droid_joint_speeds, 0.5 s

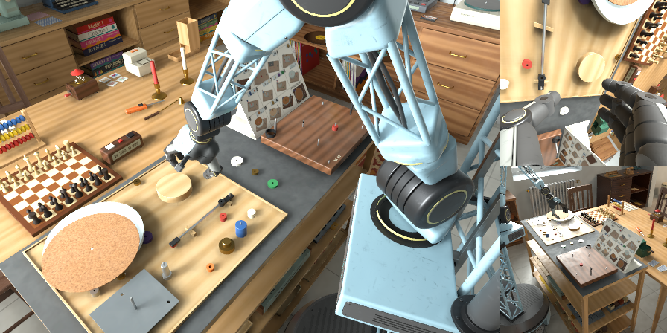R joints -41 28 -48 131 37 7 -25, 641 -84 1026, 39 -28 -88, 90 -11 43, 72, tips 0 -55 176, 30 41 178, 0 40 178, -30 40 178. Torso joints 558. Base. Camera 223 590 1709, 25 -70 -67, -95 -32 -1

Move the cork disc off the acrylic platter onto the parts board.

[-0.26, -0.08, 0.18, -0.06, -0.04, -0.38, 0.03, 0.73, 0.000, 0.034, -0.001, 0.000, -0.015, 0.000, 0.000, -0.013, 0.000, 0.000, -0.012, 0.000, 0.000, 0.000, 0.000, 0.000]
